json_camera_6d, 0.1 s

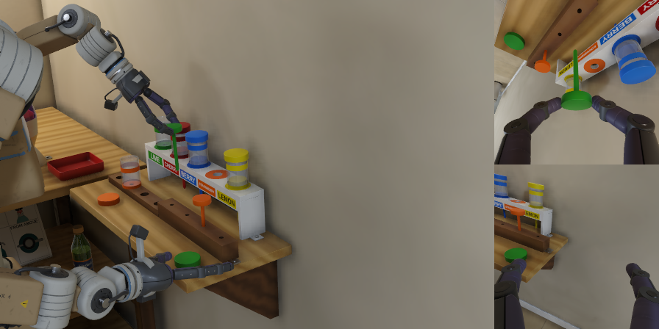R -93 173 1297, 64 -10 76, 77 4 -64, 126, tips 0 -74 146, 0 74 147. L -168 -86 1621, 67 72 16, 19 -37 91, 34, tips 0 26 146, 0 -25 146. Base. Camera 741, -4 -93 -36
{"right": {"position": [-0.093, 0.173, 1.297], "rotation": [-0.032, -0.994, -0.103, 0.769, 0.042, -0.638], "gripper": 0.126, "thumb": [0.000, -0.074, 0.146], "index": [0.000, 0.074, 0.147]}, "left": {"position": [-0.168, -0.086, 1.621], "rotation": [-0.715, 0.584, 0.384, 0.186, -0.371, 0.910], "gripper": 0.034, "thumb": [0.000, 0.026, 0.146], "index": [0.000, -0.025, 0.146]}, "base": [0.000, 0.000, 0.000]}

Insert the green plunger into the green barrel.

{"right": {"position": [-0.093, 0.173, 1.297], "rotation": [-0.032, -0.994, -0.102, 0.769, 0.041, -0.638], "gripper": 0.126, "thumb": [0.000, -0.074, 0.146], "index": [0.000, 0.074, 0.147]}, "left": {"position": [-0.189, -0.125, 1.659], "rotation": [-0.717, 0.582, 0.383, 0.189, -0.368, 0.911], "gripper": 0.020, "thumb": [0.000, 0.015, 0.142], "index": [0.000, -0.009, 0.142]}, "base": [0.000, 0.000, 0.000]}
